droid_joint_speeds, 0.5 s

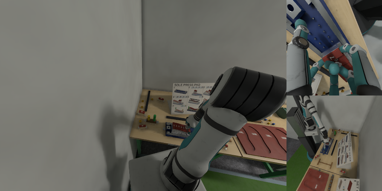R joints 52 11 134 10 39 -127, 299 -258 867, 5 13 -99, 39 91 13, 80, tips 0 -107 138, 34 -10 148, -9 -13 117, 13 -18 90, -33 -10 147. Torso joints 623. Base. Camera 21 167 1574, 71 -16 -69, -23 -97 0

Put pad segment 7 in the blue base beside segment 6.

[-0.02, 0.05, 0.00, -0.01, -0.05, 0.00, 0.49, 0.000, 0.000, 0.000, 0.000, 0.000, 0.000, 0.000, 0.000, 0.000, 0.000, 0.000, 0.000, 0.000, 0.000, 0.000, 0.000, 0.000, 0.000, 0.000]
